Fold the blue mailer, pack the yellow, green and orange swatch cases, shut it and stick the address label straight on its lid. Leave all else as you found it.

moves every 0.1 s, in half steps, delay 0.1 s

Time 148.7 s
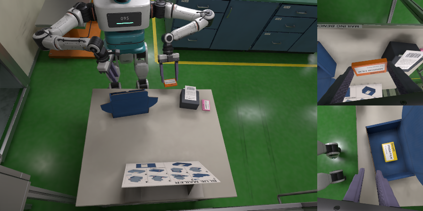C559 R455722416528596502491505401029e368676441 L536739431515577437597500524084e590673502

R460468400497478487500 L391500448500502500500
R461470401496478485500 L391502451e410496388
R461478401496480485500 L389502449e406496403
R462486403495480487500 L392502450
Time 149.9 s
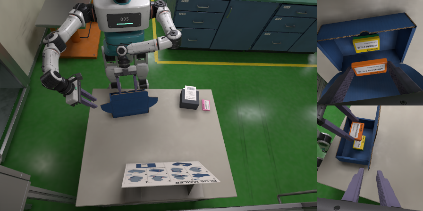C559 R436716373546588511522501403032e384675435 L477740403515576437597499522084e539675461

R502500499
hold
hold
hold
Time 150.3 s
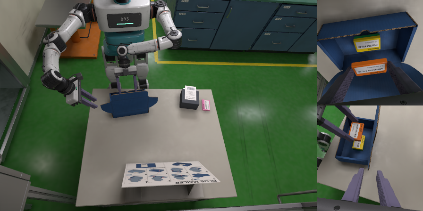C559 R437716373546588511522500402032e384675435 L477740403513577437598501521084e540675461

hold
L502500499
hold
R503498500
hold
R500500500
hold
L502522499
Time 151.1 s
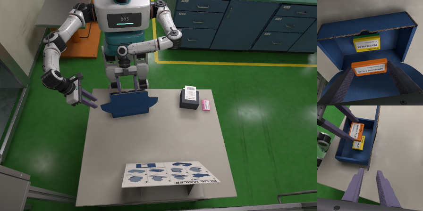C559 R437716373546588511522500402032e384675435 L477740403513577437598501521084e540675461

L500552497
L501568494
L499570493
L499554496500502500500
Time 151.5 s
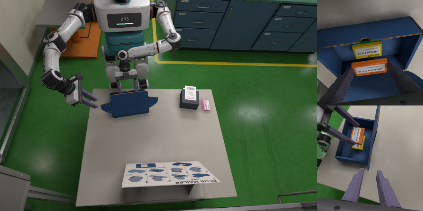C559 R437716373546588511522500402032e384675435 L477751402514577437598500522084e539683460

L500530500
L500518500
L500516500500500500516
L500510500
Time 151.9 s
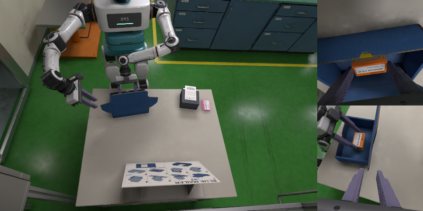C559 R437716373546588511522500402032e384675435 L477759402513577437598500521084e538686460

hold
hold
hold
hold
hold
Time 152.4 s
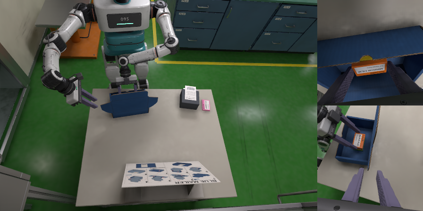C559 R437716373546588511522500402032e384675435 L477759402513577437598500521088e538686460

hold
hold
hold
L499452518500502500500
Re500500500 L501406537503508498487e527438505
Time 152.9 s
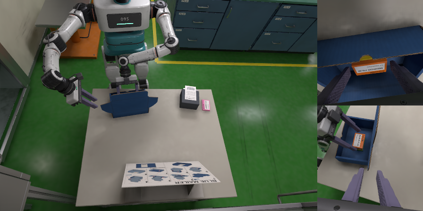C559 R437716373546588511522500402032e384675435 L477758402513577437598500521100e538686460

L523396530508528494500e562424520
L551410513515550490473
L568426500520562487500
L572434492520566487486
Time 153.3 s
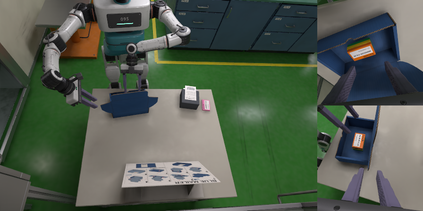C559 R437716373546588511522500402032e384675435 L485737407501581441600494493073e552672465

L571440490520564490500
L570442489519564488487
L570444489519564485500
L570446489520564487489
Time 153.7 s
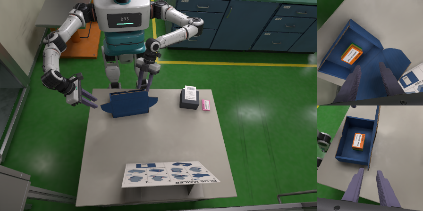C559 R437716373546588511522500402032e384675435 L503722405483590461580490441046e572664479

L566452484520566487500
L566460477519566488500
L554478468516560488500
L540496461513548490500
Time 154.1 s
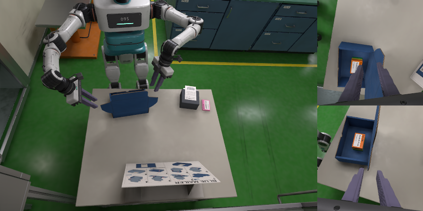C559 R437716373546588510522500402032e384675435 L517713399477596484542495410035e566663475

L534506456511542491500
L525508467508532491500
L512506486
hold
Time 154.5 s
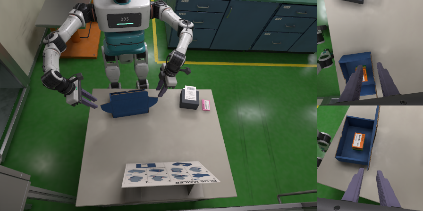C559 R437716372546588511522500402032e384675435 L521714393479598496521500402035e553664467

hold
hold
R512530506503502500500 L498520494503502500500
R525558513506502501497 L494542489504504502497
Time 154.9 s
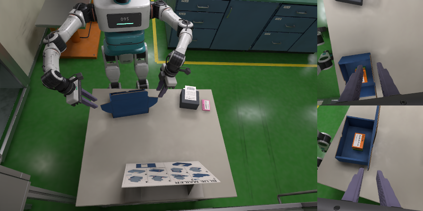C559 R438718373546588511522501402032e384676435 L522716393479598496520501402035e552664467

R530570512e493532501 L491552492
R530562509 L492550496
R519536508 L492548499500500500500
R507512502 L490548497
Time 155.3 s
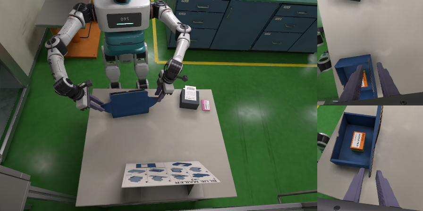C559 R444730375545588513521503402029e383681435 L520726392479598498519502402032e552669466

L493530501
L497508500
hold
R500500500500500500471 L500500500500500500468
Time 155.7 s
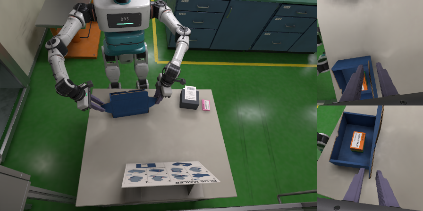C559 R444731375545588512521503402029e383682435 L519731391479598498519502402032e552672465

hold
hold
hold
hold
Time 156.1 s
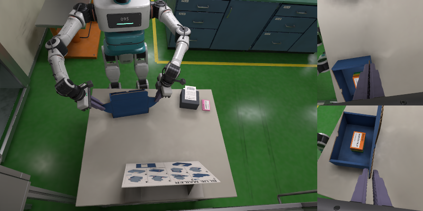C559 R444731375545588512521503402002e383682435 L519731391479598498519502402002e552672465

hold
hold
hold
R497500510497520500500 L497500510496480498500
R496500521494540499500 L495500519493462498500
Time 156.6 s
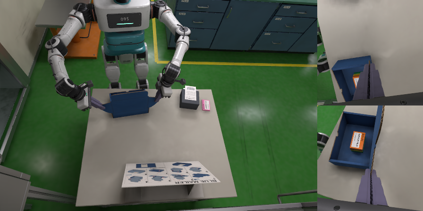C559 R444731376546588508515501401002e379683436 L519731392479598496525501403002e554671466

R497500528493548498500 L491500525492452499500
R501502530493558498500 L487500528493440501500
R504504535495568497500 L483502531491430502500e543478532
R506506541493570495500 L476504531490428503500
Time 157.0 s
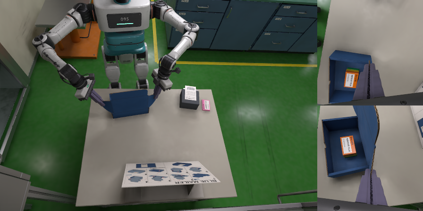C559 R444731381547587485478495403002e363685443 L516731397484597483559496419002e564670472

R511506540492570493500 L474504528490428503500
R516510536493570491500e484512512 L471506525487428505500
R520512535491568489500e508526497 L470510523485428507500
R520514532487566487500e526532485 L468510520482430509500
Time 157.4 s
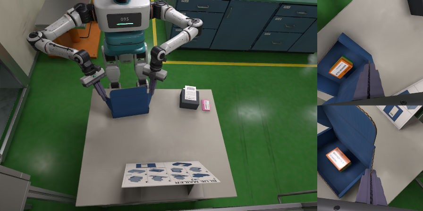C559 R447733390534580451425492434002e354688450 L510733404497593465595492470002e569665477

R522518531486566483500e543532474 L468514517477432510500
R521520527482560481500 L468516515473438511500
R521522524481552479500 L473516514473446511500
R516524520480538480500 L479518512472460509500
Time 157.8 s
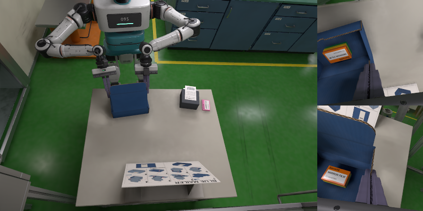C559 R451736396517567427403499476002e365697444 L503736408511585448598499518002e564665473

R509526518476524483500 L484522512469474506500
R504528515475512487500 L490524513470486501500
R500528513473504491500 L494524512471496495500
R499528511475500494500e497532515 L497524510472500494500
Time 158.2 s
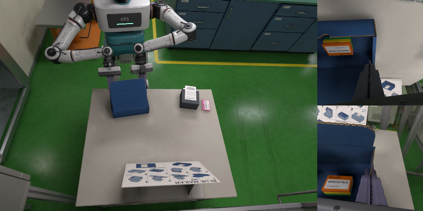C559 R452740400514547413401506488002e369708446 L501741411517570430595506530002e560670469

R499528511476500496500e497526512 L496522508475500494500
R498526507478496497500 L499520506478504492500
R497524505478492502500 L502520506481508489500
R498518504487494503500 L501514504489506493500
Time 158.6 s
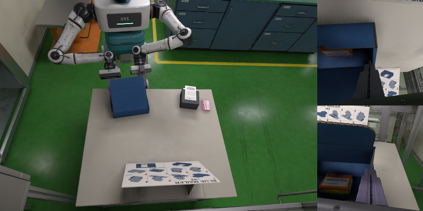C559 R452745402517528406401505484002e368714449 L501746412519554418596505526002e556677467

L498504501498502497500
R500506500503498500500
hold
hold
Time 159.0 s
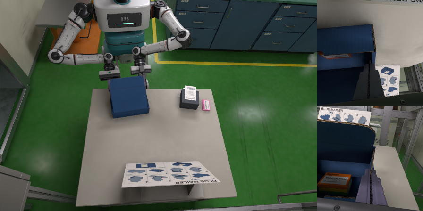C559 R451745402518526405402504483002e367714450 L501746413519552417597504525002e555678466

L499500498501502502511
hold
L499500498
hold
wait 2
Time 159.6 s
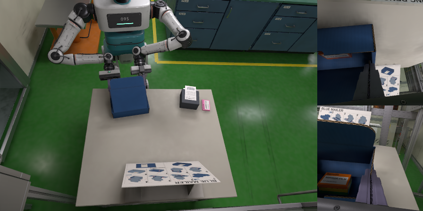C559 R451745402518526405402504483002e367714450 L501746413519552417597504525002e556678467

hold
hold
L501500502
L502480529505502496500e502480503
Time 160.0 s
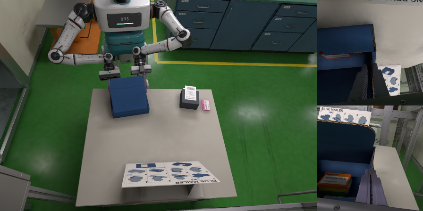C559 R451746402518526405402504483002e367714450 L501746413519553417597504525013e556677467

L505458562513504490500e508454507
L532454561528510481503
L562460538543518471512
L555458515550532473500
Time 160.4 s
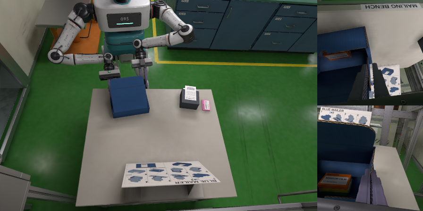C559 R451746402518526405402504482002e367714450 L506738423520563425598490518013e564664473

L531450501550544479523
L517446492546550487500
L509444488544552491521
L500446484541556491500
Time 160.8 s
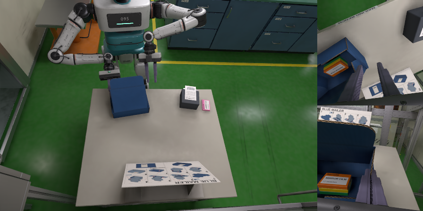C559 R451746402518526405402504482002e367714450 L513727423509584446595476479046e575652488

L492452481538558490517
L482462476534560491500
L471470472529564492519
L464476470526566495500
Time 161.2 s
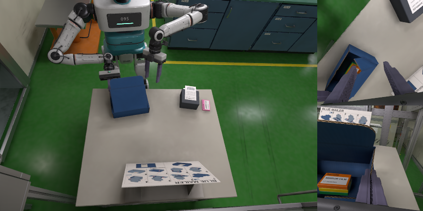C559 R451746402518526405402504482002e367714450 L510716418496596471573483434078e570651483

L461478467523564494517
L453482463521562494500
L440484458519558495500
L422496462513540497500
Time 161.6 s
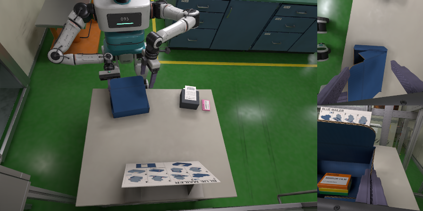C559 R451746402518526405402504482002e367714450 L500711411491599493533496406104e552653470

L409512467
L435528482499502498500
L476542496
L498550507
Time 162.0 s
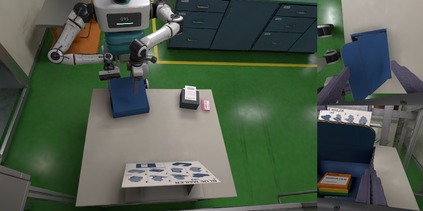C559 R451746402518526405402504482002e367714450 L484714406492600499521501402104e538655464

L500552516
L498552514e520512502
L499558511
L501560504
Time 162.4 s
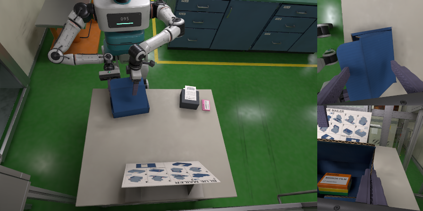C559 R451746402518525405402504482002e367714450 L484724409491600499521501402104e541659464

L501560502
L502560499
R500502497507500502511 L504558492497500500500
L504542492
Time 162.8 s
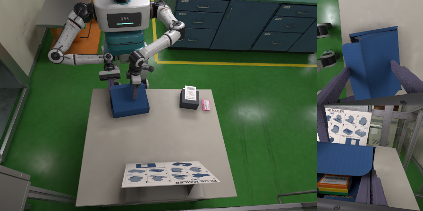C559 R451746402518525405402504482002e367714450 L483736409491600499521500402103e543664463

L504520489
hold
L502502496497500500500
L502502499497500500497
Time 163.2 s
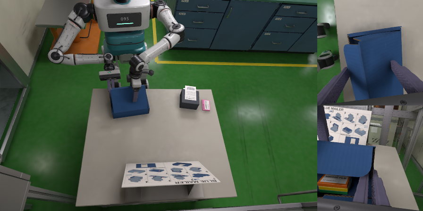C559 R451746402518527405402503483013e367714450 L484741408491600498521500402104e543666463

R498498501 L502502499500500500509
R487490528
R472478558504498502497
R459480532519494505500e449458512
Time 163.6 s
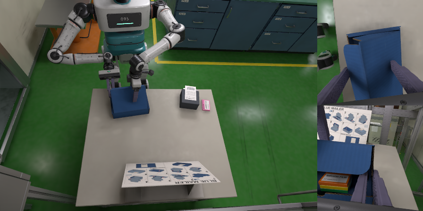C559 R450745404518528406402504482013e366714451 L484741408491600497520499402103e543666463

R454490483537490509494
R468498462549490507500
R488504466554490501500
R502508470557492501495
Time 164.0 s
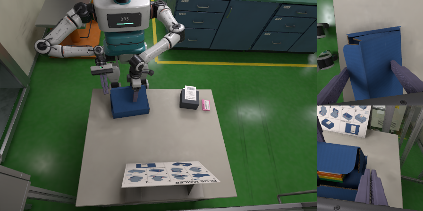C559 R442743404523555420403505476003e351697454 L484741408491600497520499402104e543666463

R509510475558492503500e506448482
R515512480560492502500e520456474
R518514484562492502500
R522516486565492505500
